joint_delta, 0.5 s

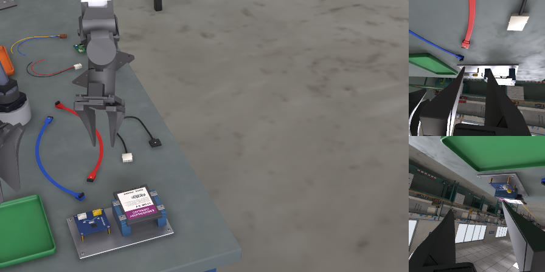R joints 8 -57 152 30 94 -27, 284 -300 113, 81 5 -58, -33 85 -40, 75. L joints 51 10 110 20 82 -11, 316 -44 74, 28 -57 -77, 91 42 2, 36. Camera 1065 -954 939, -39 71 -59, 87 49 0

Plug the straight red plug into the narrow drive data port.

L524584423521469477500
